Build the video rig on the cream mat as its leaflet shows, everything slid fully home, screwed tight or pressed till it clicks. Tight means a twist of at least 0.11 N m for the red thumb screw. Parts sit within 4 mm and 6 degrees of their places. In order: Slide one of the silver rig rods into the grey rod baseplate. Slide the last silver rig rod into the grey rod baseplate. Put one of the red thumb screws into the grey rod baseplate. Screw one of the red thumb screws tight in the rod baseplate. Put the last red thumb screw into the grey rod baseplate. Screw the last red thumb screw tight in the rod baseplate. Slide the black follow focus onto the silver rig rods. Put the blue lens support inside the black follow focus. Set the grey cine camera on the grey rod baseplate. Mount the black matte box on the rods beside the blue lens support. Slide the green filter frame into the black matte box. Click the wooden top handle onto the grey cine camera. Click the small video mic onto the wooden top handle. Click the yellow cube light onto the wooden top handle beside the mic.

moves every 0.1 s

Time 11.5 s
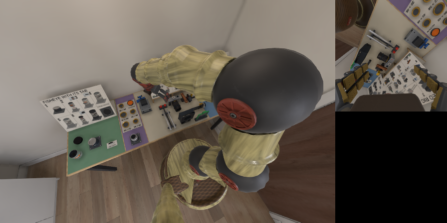C561 R485650363518593532414499551132e533533272

R501498499
B495501500
B482504500
R502498497 B467506500
B459508500
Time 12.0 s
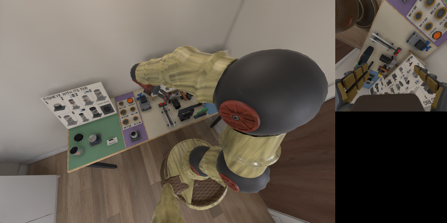C561 R486651361518593531414500551132e534533268

B460508500
B470506500
hold
hold
hold
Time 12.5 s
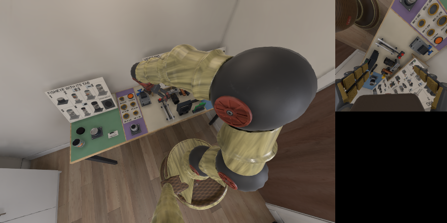C561 R485650364518593531414499551132e532534273

hold
hold
hold
hold
hold
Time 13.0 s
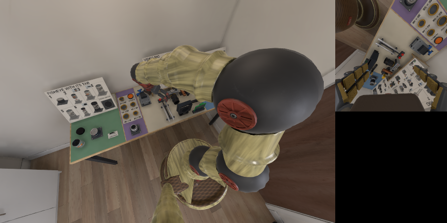C561 R485650363518593532414499551132e532533273

hold
hold
hold
R502498498500501501500
R503497499501505503500
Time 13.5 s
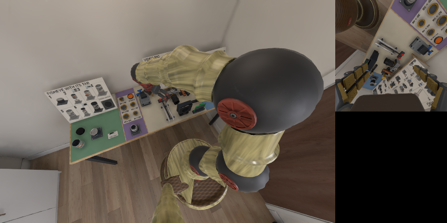C561 R486650363518593531415498552132e533533272

R505496499502510505500
R507495498502516508500
R508494498502521511500
R509493498502525513500
R510492498503529514500
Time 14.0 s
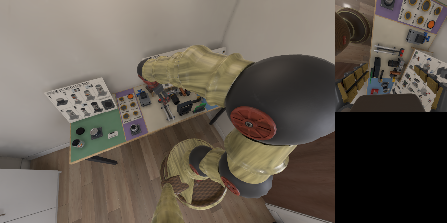C561 R489648362511595530442482580132e536533268

R510491498503533515500
R511490498502536517500
R511489499502537518500
R512488499502538519500
R511488499502539519500
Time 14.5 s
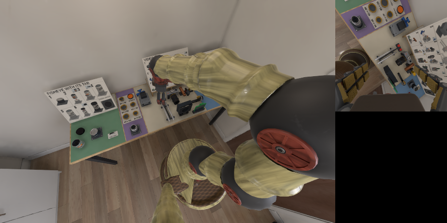C561 R494643362499595530516470594132e543533260

R511487499501539519500
R510487499500537518500e506498485
R510488500500534517500e505498486
R510489501500531516500e504500486
R509490500499528514500e504501487
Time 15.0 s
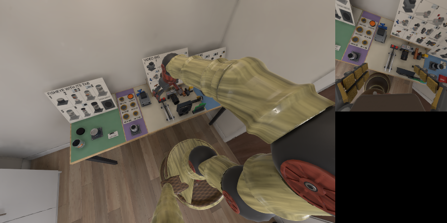C561 R499637362488593535578487561132e546533251

R508490500499523512500e503501489
R506491500500518510500e502500491
R505493500500513507500
R504496500500508504500
R503498500500504502500
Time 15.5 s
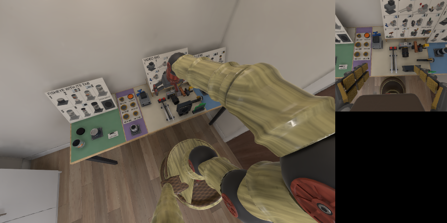C561 R501635363485591538592500538132e548534246

hold
hold
hold
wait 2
R502497498
R503497498
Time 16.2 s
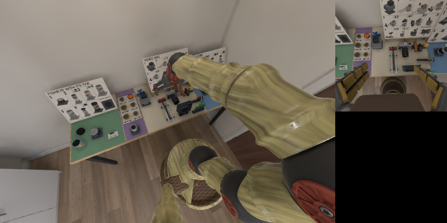C561 R501634362485591538593500538132e548534246

hold
hold
hold
R501500499e500501501
R501503499e500504501
R501508499e500509501
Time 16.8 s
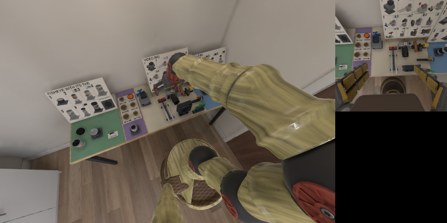C561 R501634362485591538593500538132e548534246

R502513499e500513502
R502518499e499514503
R502517499e499513503
R501512500e500513502
R501510500e500513501
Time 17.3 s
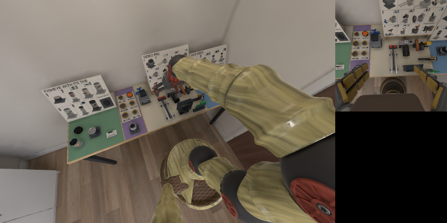C561 R501636362485591538593500538132e548534246

R501511499e500513501
R502511499e500513501
R502511499e500513501
R501512499e500513501
R501512499e500513502
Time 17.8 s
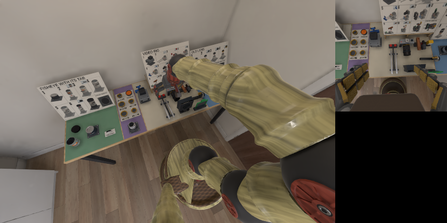C561 R501636362485591538593500538132e548535246

R501511500e500513501
R502511500e500513501
R502512499e500513501
R501511499e500513501
R501512499e500513501
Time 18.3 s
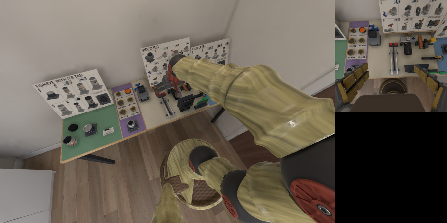C561 R501636362485591538593500538132e548535246

R502511499e500513501
R502512499e500513501
R501512500e500513502
R501512500e500513502
R501511499e500513501
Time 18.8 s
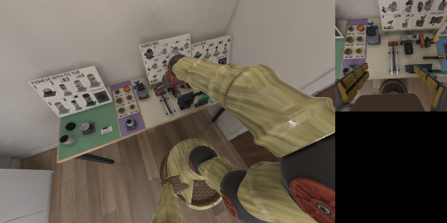C561 R501636362485591538593500538132e548534246

R502511499e500513500
R502511499e500513501
R501512499e500513502
R501512499e500513502
R501512500e500513502
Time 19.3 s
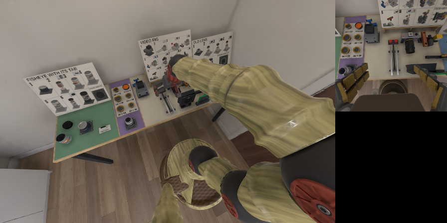C561 R501636362485591538593500538132e548535246

R501511500e500513501
R501511499e500513501
R502511499e500512500
R502511499e500512501
R501510499e500512501
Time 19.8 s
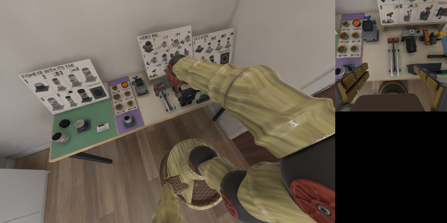C561 R501636362485591538593500538132e548535246

R501510499e500512501
R501511500e500512501
R501511500e500512501
R501511499e500512501
R502510499e500512501
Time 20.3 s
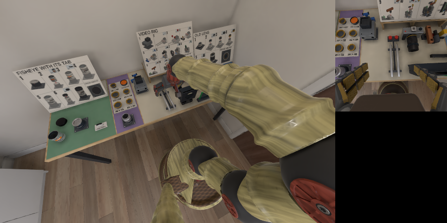C561 R501636362485591538593500538132e548534246

R502507499e500512500
Re501510499
hold
hold
hold
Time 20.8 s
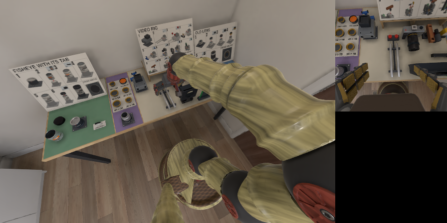C561 R501634362485591538593500538132e548534245

hold
R501504500499500500460
R501508501499500500460
R500510501500500500460
R500509501500500500500
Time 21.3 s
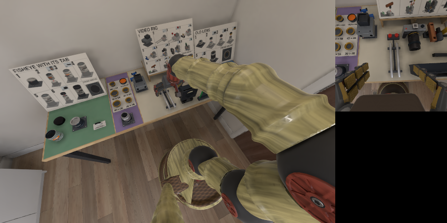C561 R501638363485592537593500538127e547534248

R500509501499500500460
R501509501499500500460
R501509501500500499460
R501509500500500499460
R500509500499500500460
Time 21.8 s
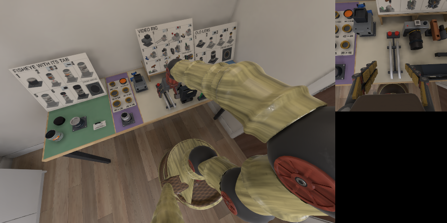C561 R501643364486592536593499538084e545534252

R500509501499500500460
R500509501500500500460
R501509501500500500463
R501509501
R500509501499500500500
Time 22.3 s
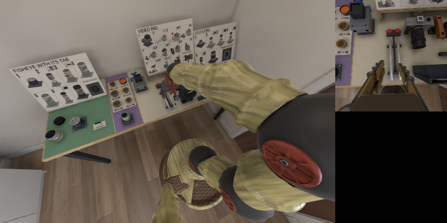C561 R500648364486593535593500538043e544534256

R500509500
R501509501
R501509501499499500500
R500509501
R500509501
